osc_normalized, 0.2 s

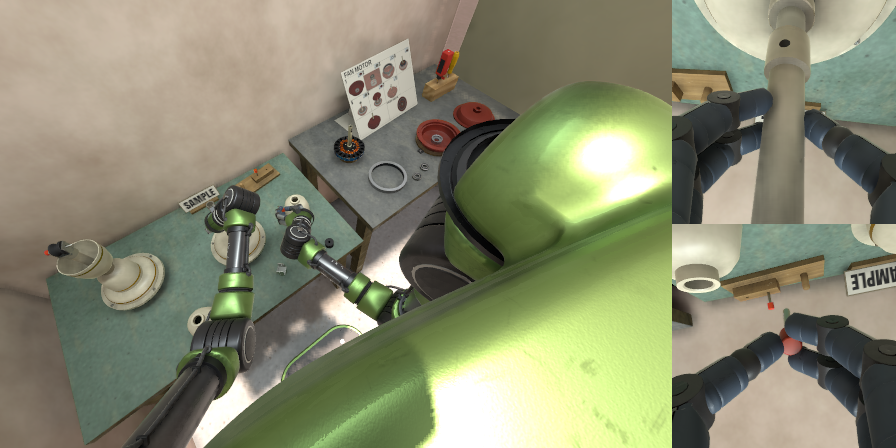R 582 -194 174, 84 5 -54, 0 99 11, 1, tips 0 -9 144, 12 9 146, -12 9 146. L 652 -1 198, 53 1 -85, -4 100 -1, 16, tips 0 18 144, 12 -15 146, -12 -14 145. Base. Camera 86 -41 951, 38 -30 -87, -61 -79 0

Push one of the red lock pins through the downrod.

[-0.055, 0.173, -0.018, 0.125, -0.126, 0.016, 1.00, 0.000, 0.000, 0.000, 0.000, 0.000, 0.000, 0.000, 0.000, 0.000, 0.000, 0.000, 0.000, 0.000, 0.000, 0.000, 0.99, 0.000, 0.000, 0.000, 0.000, 0.000, 0.000, 0.000, 0.000, 0.000, 0.000, 0.000, 0.000]
